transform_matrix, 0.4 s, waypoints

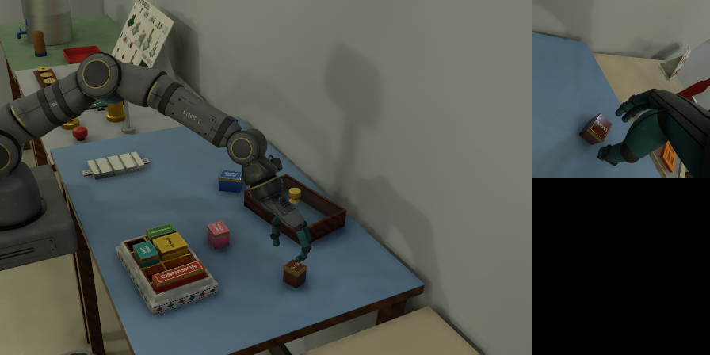R 528 -383 80, -1 0 -100, 36 -93 -1, 49, tips 13 9 105, 20 70 105, 5 71 105. Base. Camera 49 -1176 771, 41 76 -50, 89 -45 3
matrix: 0.932 0.362 -0.011 0.528 0.362 -0.932 0.003 -0.383 -0.009 -0.007 -1.000 0.080; gripper: 0.049; thumb: 0.013 0.009 0.105; index: 0.020 0.070 0.105; middle: 0.005 0.071 0.105
base: 0.000 0.000 0.000

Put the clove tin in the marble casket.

matrix: 0.918 0.397 0.002 0.541 0.397 -0.918 -0.001 -0.393 0.001 0.002 -1.000 0.061; thumb: 0.013 0.008 0.105
